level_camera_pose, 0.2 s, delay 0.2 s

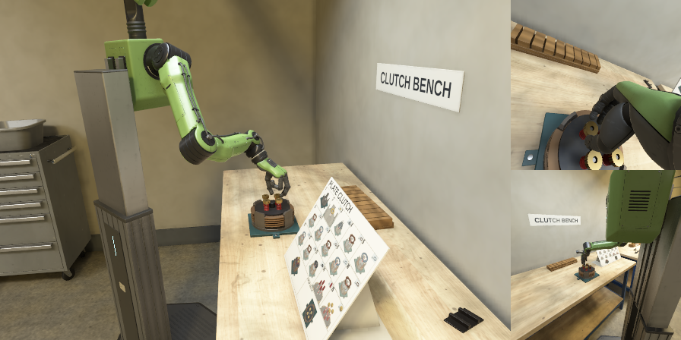R 57 525 1293, -1 100 2, 91 2 -41, 27, tips 15 26 124, 24 67 125, 6 68 125, -10 40 66. Base. Camera 646, -2 32 95, 100 5 0
R514631573499600502591502459027t500500500i500500500m500500500r500500500 B500500500

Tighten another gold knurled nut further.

R514633573498600502591503459025t500502500i500498500m500498500
